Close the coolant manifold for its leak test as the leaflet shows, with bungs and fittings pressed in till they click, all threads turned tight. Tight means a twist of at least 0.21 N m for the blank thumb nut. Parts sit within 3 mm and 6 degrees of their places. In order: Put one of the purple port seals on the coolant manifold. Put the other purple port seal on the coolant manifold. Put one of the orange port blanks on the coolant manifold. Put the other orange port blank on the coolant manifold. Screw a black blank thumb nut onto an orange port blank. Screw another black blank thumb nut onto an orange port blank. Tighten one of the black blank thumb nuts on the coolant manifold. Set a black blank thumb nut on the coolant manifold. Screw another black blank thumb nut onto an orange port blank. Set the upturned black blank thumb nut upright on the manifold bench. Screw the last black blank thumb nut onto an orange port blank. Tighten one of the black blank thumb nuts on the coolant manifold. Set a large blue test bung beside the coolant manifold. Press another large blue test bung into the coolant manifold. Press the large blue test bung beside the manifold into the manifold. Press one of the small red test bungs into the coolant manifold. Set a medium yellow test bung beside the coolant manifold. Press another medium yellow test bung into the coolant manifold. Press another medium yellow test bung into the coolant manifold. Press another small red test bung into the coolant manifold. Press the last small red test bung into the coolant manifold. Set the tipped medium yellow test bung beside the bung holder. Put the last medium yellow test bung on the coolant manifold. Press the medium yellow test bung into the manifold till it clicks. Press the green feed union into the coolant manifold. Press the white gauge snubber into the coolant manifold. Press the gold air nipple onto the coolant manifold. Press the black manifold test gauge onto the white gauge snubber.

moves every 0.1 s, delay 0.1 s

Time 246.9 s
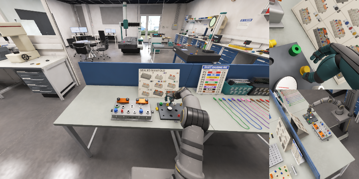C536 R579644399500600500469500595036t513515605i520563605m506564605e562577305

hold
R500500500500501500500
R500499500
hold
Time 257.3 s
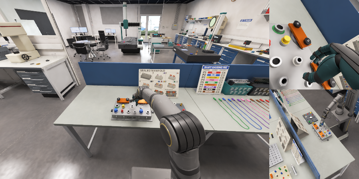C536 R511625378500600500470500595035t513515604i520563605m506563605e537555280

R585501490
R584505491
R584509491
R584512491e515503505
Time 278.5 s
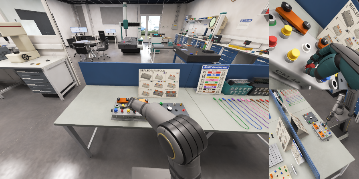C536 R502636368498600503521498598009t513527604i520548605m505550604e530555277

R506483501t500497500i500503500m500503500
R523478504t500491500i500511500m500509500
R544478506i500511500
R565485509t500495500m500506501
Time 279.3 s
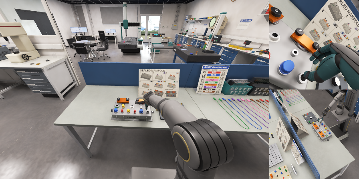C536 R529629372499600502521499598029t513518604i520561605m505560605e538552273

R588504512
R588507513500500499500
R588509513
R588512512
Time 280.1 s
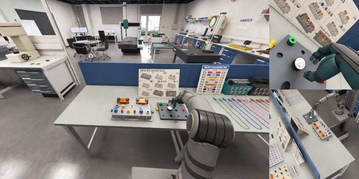C536 R585635379499600500522500598029t513518604i520561605m505560605e553557285

R575518510
R556520507
R536521504
R517516502
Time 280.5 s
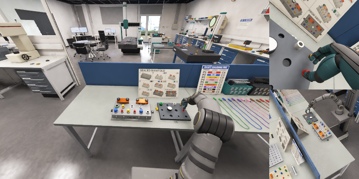C536 R607641382499600500521500598029t513518604i520561605m505560605e566566292

hold
hold
hold
hold
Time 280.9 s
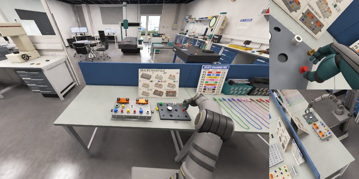C536 R610644383500600500521500598029t513518604i520561605m505560605e569569294

R500507500t500505500i500495500m500495500
R500513500
R500518500t500505500i500495500m500494500
R500517500t500504500i500494500m500494500
R500512500t500503500i500495500m500494500
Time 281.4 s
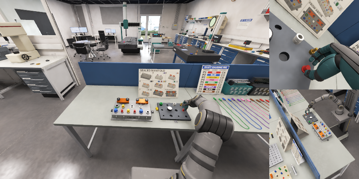C536 R610648383500600500521500598019t513523604i520555605m505555606e570570295

R500507500t500503500i500494500m500494500
Rt500504500i500494500m500494500
Rt500504500i500494500m500494500
Rt500499500i500494500m500499500
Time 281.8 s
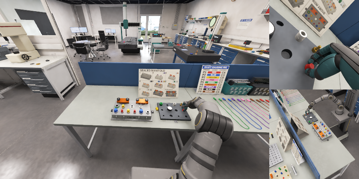C536 R610650383500600500522500598010t513526604i520549606m506548606e571571295

Rt500502499i500497499m500498499
Rt500507498i499497498m500496498
Rt501512497i498496498m499494498
Rt501514496i498495498m499493497
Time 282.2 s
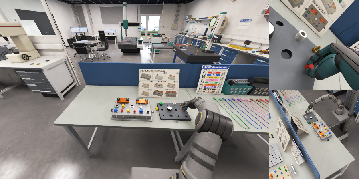C536 R610650383500600500522500598007t513526604i520546605m506547606e571571295

Rt501512496i499495498m499494497
R500499500t501512496i499494498
R500495500
R500491500
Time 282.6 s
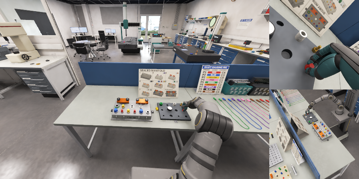C536 R610650383500600500521500598006t513528604i520546605m505546605e571571295

R500488500500500499500
R499484500
R498479498
R487474494
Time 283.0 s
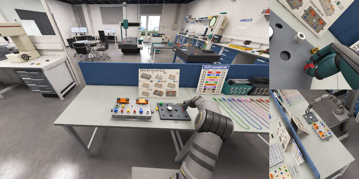C536 R610647383500600500521499598006t513528604i520546606m505546605e570570295

R471469487t500508498i499496498m500496498
R449470484
R432474486i499495498
R421480492t500510497m500495498
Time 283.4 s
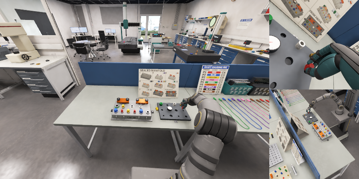C536 R600637379501600501522499598006t513527604i520546605m505546605e560561287

R415485498t500512496m500494497
R414489501i498494498
R413491503
R413492504
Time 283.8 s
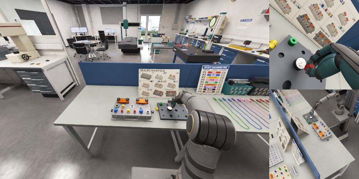C536 R577633378501600501522499598006t513528604i520546605m505547606e551556283

R413492505
R413492505
R413492505
R415493505
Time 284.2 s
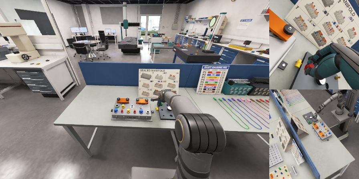C536 R549630379501600500521499598006t512528604i520546605m505547605e541554280

R418494504
R432499503
R452506502
R473511501500500501500
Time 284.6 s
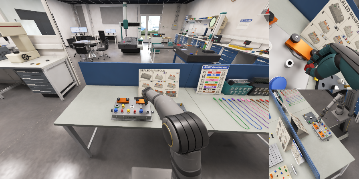C536 R522628381501600500521500598006t512528604i520546605m505547605e533556281

R488509501
hold
hold
hold
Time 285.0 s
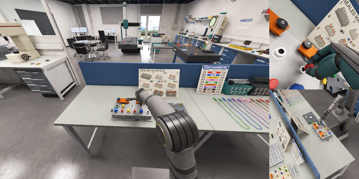C536 R515631381500600500522500598006t512528604i520546605m505547606e530557283

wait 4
R502500500
hold
hold
hold
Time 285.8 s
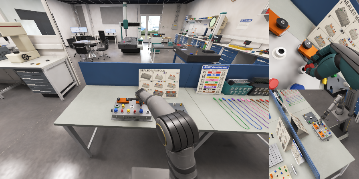C536 R516631381500600500521500598006t512528604i520546605m505547606e530557283

hold
R500502500501500499500
R499504500502500499500
R500506500502500499500
R501506501
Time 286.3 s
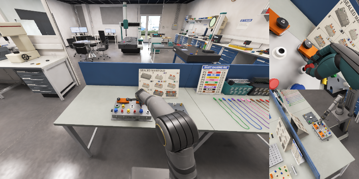C536 R515632381501600501522498598006t512528604i520546605m505547606e530557283

R502505502
R502505502
R502506501
R501507500
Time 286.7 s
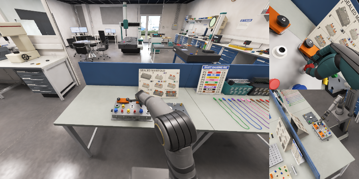C536 R516634381501600502521498598006t512528604i520546605m505546605e529558284

R500509500
R500511499
R499513499
R498513498
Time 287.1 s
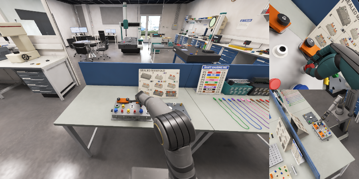C536 R515635382501600503521497598006t512528604i520546605m505547605e528558284

R498513498
R498511499
R500504499
R501501500
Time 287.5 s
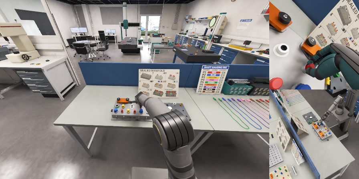C536 R515637382501600503522497598006t512528604i520546605m505547605e528558285

R501500500
hold
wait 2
Rt501506499i500497499m500497499
Rt500499500i500499500m500499500
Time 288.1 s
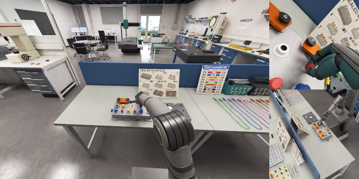C536 R516636381501600502521497598007t512527604i520546605m505547605e528558284

R501500500i500501500m500501500
R501499500t500499500i499502500m500502500
R504491500t500498500i500502500m500503500
R510483500500499500500t500497500i500503500m500503500
R531479500500496500500t500492500i500512499m500511500
R554480499499492500500t500487500i500516499m500515500
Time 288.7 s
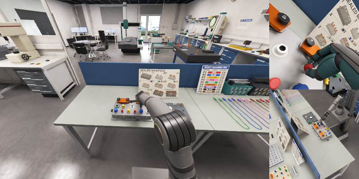C536 R516634381501600502521498598012t512524604i520550606m505550605e529558283

R574488502499489500500t501491500i500513500
R583497505499487501500i500506500
R576516514499486501500
R563532521499486500500
